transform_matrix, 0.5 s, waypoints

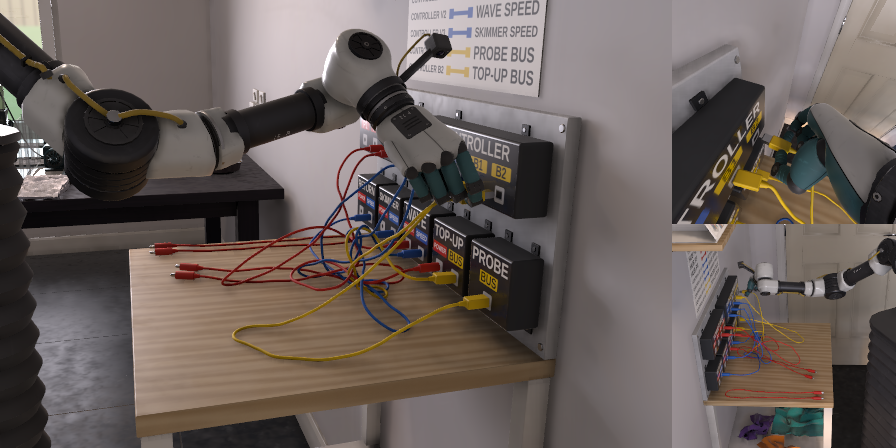R 440 -679 185, 40 -27 -88, -50 -87 5, 4, tips 19 33 107, 18 59 108, 6 45 61, -10 44 55, -22 42 50. Base. Camera -236 -1115 373, 69 67 -26, 70 -72 1
matrix: 0.772 -0.498 0.396 0.440 -0.418 -0.866 -0.274 -0.679 0.479 0.046 -0.877 0.185; gripper: 0.004; thumb: 0.019 0.033 0.107; index: 0.018 0.059 0.108; middle: 0.006 0.045 0.061; ring: -0.010 0.044 0.055; little: -0.022 0.042 0.050
base: 0.000 0.000 0.000

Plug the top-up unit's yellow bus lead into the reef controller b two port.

matrix: 0.772 -0.497 0.397 0.440 -0.418 -0.866 -0.274 -0.678 0.480 0.045 -0.876 0.185; gripper: 0.000; thumb: 0.018 0.042 0.102; index: 0.020 0.050 0.102; middle: 0.006 0.045 0.062; ring: -0.011 0.043 0.056
